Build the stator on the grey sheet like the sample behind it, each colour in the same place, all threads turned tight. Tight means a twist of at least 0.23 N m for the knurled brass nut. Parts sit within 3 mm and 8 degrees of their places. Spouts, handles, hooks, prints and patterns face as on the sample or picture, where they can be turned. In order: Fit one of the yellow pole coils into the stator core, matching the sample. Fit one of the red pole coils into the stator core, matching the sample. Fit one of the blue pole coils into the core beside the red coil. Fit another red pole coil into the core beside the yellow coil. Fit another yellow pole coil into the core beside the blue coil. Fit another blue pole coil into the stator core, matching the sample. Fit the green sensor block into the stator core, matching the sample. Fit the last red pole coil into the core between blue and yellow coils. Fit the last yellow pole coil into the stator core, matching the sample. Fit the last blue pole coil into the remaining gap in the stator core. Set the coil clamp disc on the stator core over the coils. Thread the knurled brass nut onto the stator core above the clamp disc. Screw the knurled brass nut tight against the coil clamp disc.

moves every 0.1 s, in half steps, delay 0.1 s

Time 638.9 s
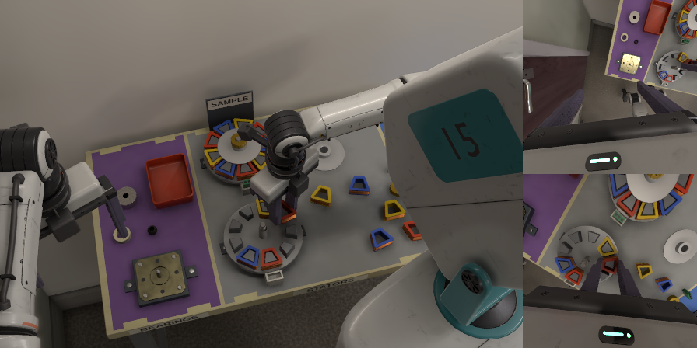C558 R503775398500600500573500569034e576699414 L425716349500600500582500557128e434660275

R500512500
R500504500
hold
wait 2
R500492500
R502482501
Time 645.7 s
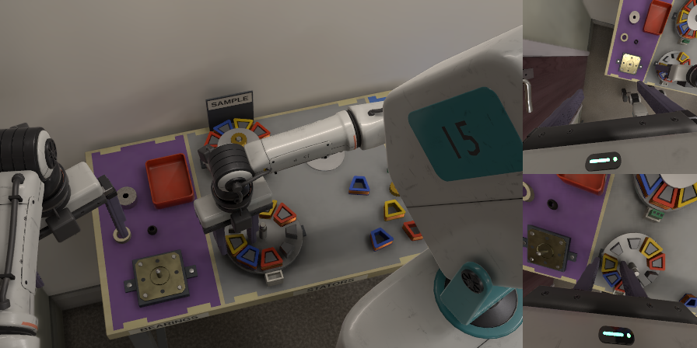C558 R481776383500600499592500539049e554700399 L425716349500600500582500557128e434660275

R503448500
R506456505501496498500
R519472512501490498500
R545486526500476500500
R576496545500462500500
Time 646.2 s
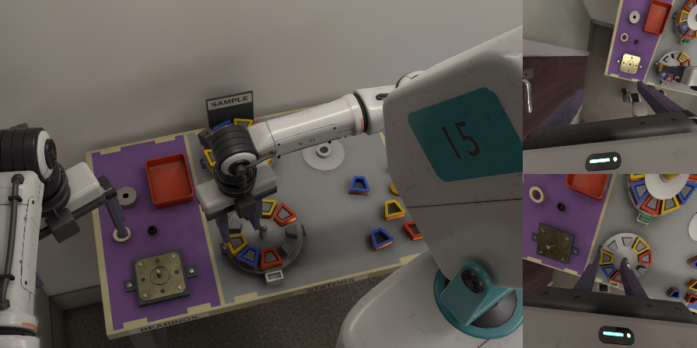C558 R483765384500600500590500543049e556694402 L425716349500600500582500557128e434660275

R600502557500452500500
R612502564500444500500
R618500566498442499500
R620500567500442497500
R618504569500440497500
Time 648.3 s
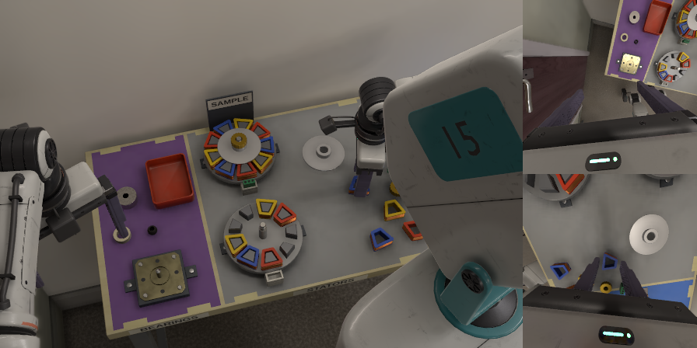C558 R543778418500600500508500600049e617698419 L425716349500600500582500557128e434660275

R500510500
hold
hold
hold
hold
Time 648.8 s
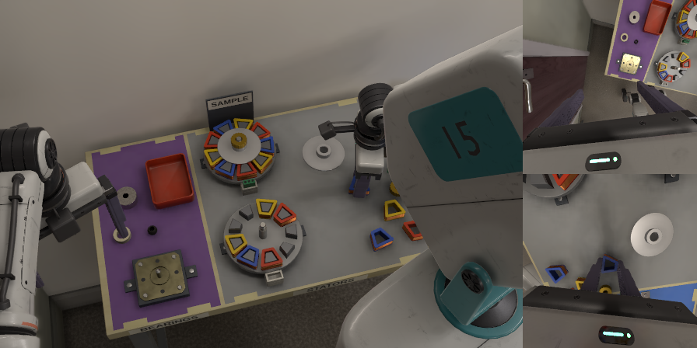C558 R543783418500600500508500600034e617700419 L425716349500600500582500557128e434660275

R500500500500500500492
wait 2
R494482498500506500500
R486462495500518500500
R466434489500542500500e470470507
R446414482498564499500
R430414477498584499500
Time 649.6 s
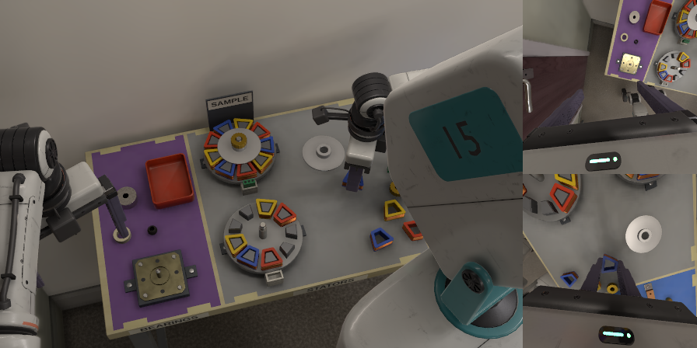C558 R540774417499600500525500597034e614696420 L426716349500600500582500557128e434660275

R421428476500598500500
R418452473500602500500
R418474473500604500500
R418488473500604500500
R416496475502604501500e420494480
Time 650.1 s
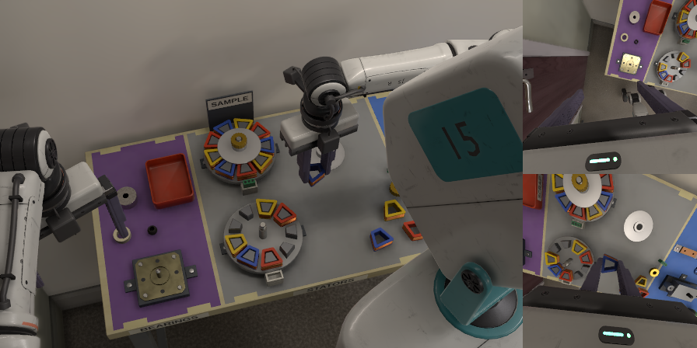C558 R516757410501600499595500531034e593691419 L425716349500600500582500557128e434660275

R416500475502604501500e419496474
R418502473502602501500e423498470
R419510474502600501500
R425518476500594503500
R442536481500574503500
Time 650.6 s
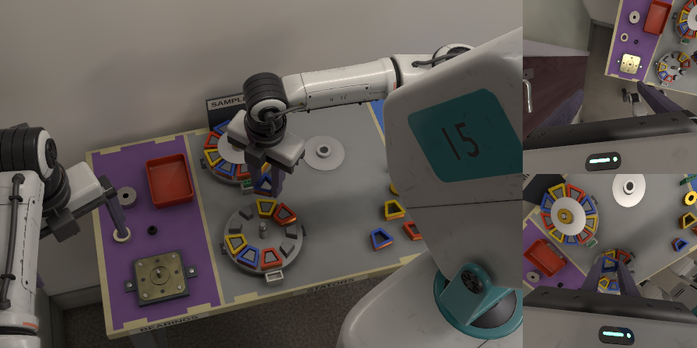C558 R493759402501600500579499439034e570690412 L425716349500600500582500557128e434660275

R460550487500550500500
R478550493500528500500
R492540497
R500526500
R502512501
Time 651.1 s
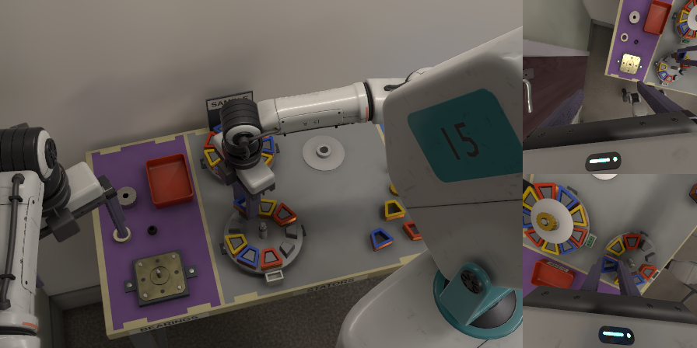C558 R485769400500600500555499416034e560696405 L425716349500600500582500557128e434660275

R500504500
hold
R500500500
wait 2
R500506500
R498512499
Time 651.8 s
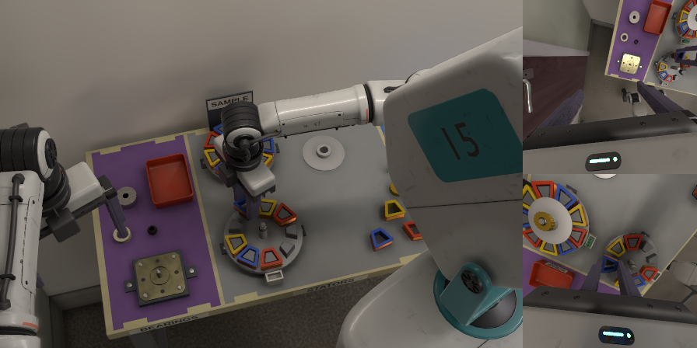C558 R486771400500600500555500417034e560697405 L425716349500600500582500557128e434660275

R500518497
R501520498
R500520500
R500520500500500500515
R500512500
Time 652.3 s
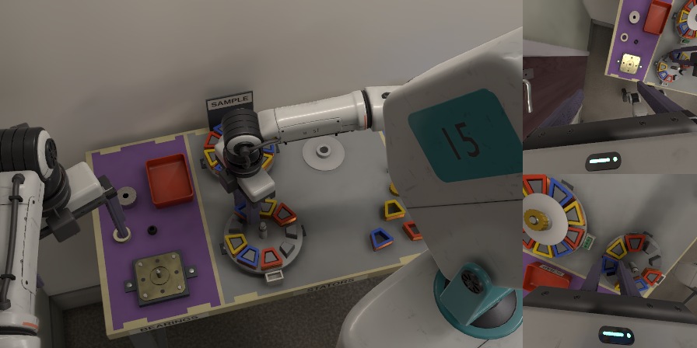C558 R486776400500600500555500417034e560700404 L425716349500600500582500557128e434660275

R500504500
hold
hold
hold
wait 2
R500488500
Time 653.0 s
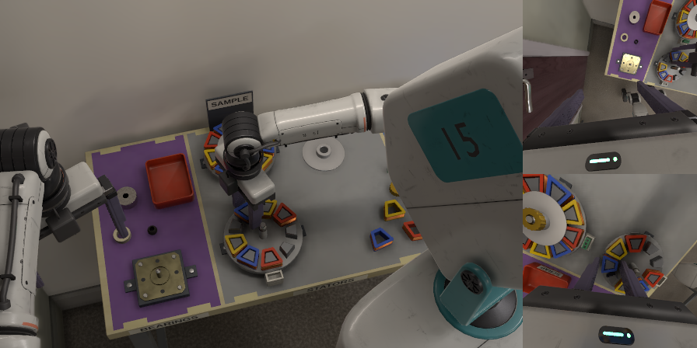C558 R486778400500600500555500417049e560700404 L425716349500600500582500557128e434660275

R500472500
R502452501
R506440502500498500500
R524448508500492500500
R545466516500484500497
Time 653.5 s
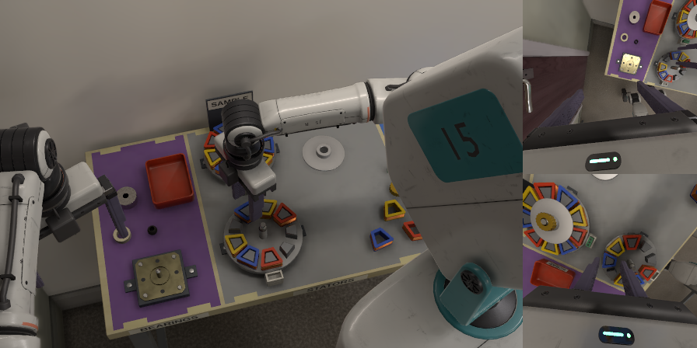C558 R486768400500600500556500417049e561696406 L425716349500600500582500557128e434660275

R576484529500474500500
R601494538500466500500
R616500542498462499500
R620502543498460499500
R620502543500458497497
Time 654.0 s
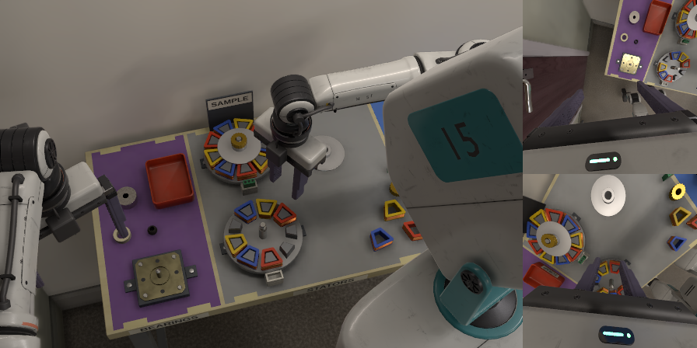C558 R508763408499600501575501434046e584693417 L425716349500600500582500557128e434660275

R621502546500458497495
R621502546500458497500
R620502543500460497500
R616504542500462497500
R609510542498462499497
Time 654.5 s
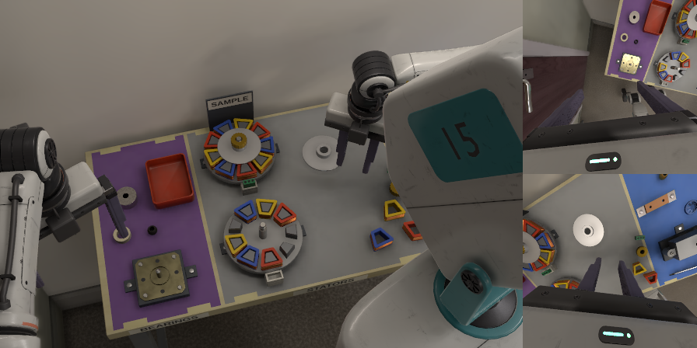C558 R542763420499600500595501468041e617692420 L425716349500600500582500557128e434660275

R586522532498470499500
R557534520501480498500
R529538512501490498500e522506491
R510534503e504504498
R502524501
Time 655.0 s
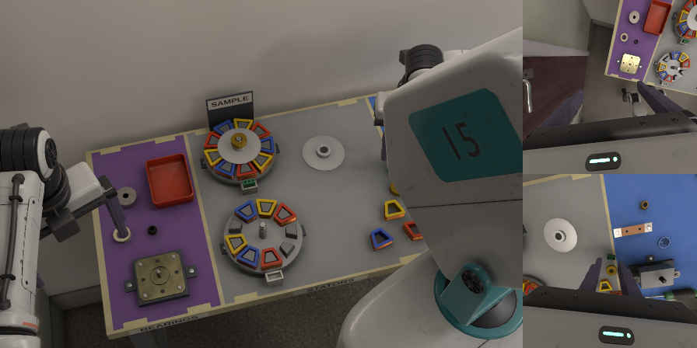C558 R562770427499600500600501492038e636693415 L425716349500600500582500557128e434660275

R499512502
R499504502500500500500
hold
hold
R501510498
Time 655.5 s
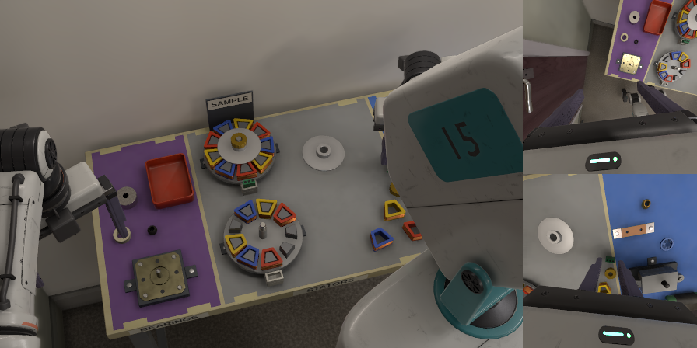C558 R562774428500600500600500492038e635694415 L425716349500600500582500557128e434660275

R501522498
R500532500
R500534500500498500478
R500522500
R500508500
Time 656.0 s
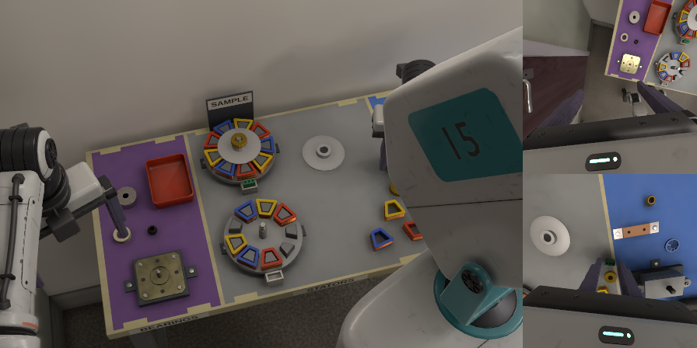C558 R562780427500600500600500493038e635696415 L425716349500600500582500557128e434660275

hold
hold
hold
hold
R500500500500502500493
hold
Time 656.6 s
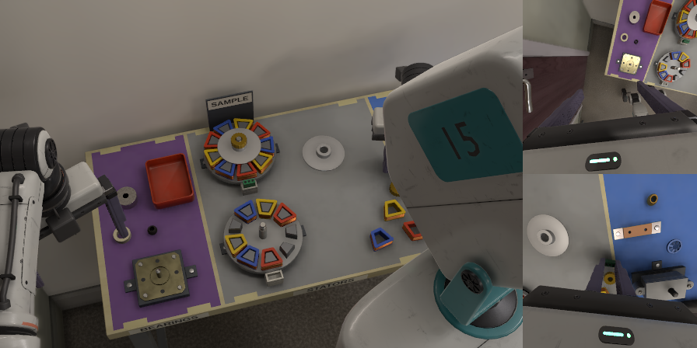C558 R562781427500600500600500493023e635697415 L425716349500600500582500557128e434660275

R500500500500500500500
hold
R500494500
R500482500
R497466498
R492452491500498500500
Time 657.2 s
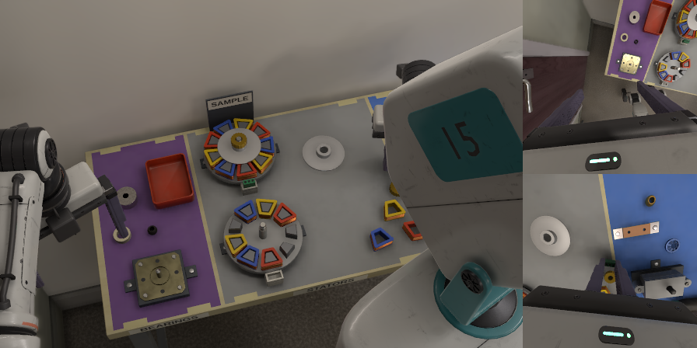C558 R562778427500600500600500492023e635696415 L425716349500600500582500557128e434660275

R476452475500496500500
R452464454498494499500
R430480433498490499500e432496521
R417492420500488500500e419498522
R410500413500488500500e401502518
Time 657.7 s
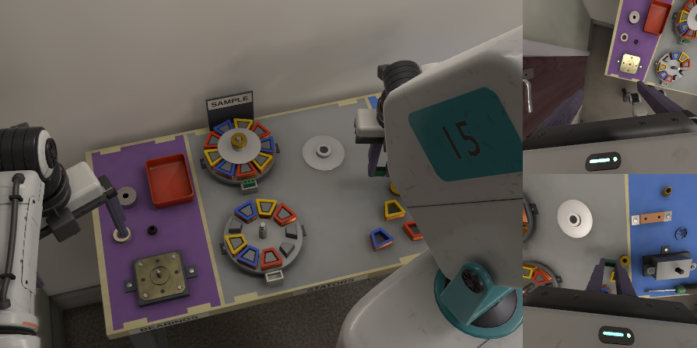C558 R550768416500600500600500498023e627694418 L425716349500600500582500557128e434660275

R409500412500488500500
R409500412499486502500
R409500412499486502500
R409500412499488502500
R407500410499488502500
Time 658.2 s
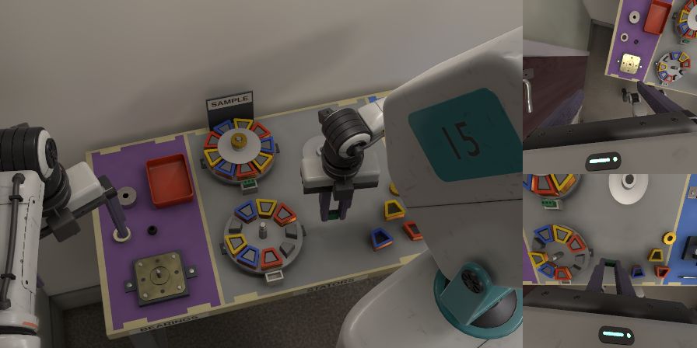C558 R527769393501600500600499510023e597696420 L425716349500600500582500557128e434660275

R409500412500488503500
R414500415500488503500
R427504428499490502500
R445508446499492502500
R467514468
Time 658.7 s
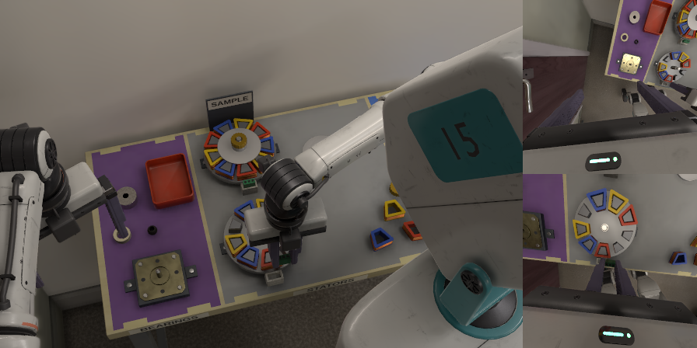C558 R501769369500600500598500521023e567698409 L425716349500600500582500557128e434660275

R485516486
R496514499500498500500
R499508502500498500500
R500504500
hold
